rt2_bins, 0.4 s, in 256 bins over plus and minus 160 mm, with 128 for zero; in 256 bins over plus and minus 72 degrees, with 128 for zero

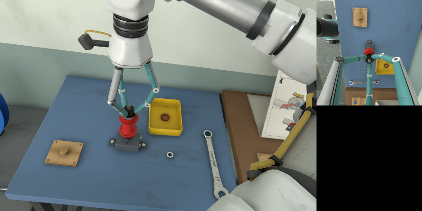R 460 -153 149, 0 0 -100, 87 -50 0, 18, tips 0 -15 199, 14 7 199, -13 9 199. Camera 86 -187 554, 70 -6 -71, 2 -99 11

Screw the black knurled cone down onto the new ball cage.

0 128 128 128 128 128 39 251 128 128 128 128 128 128 128 128 128
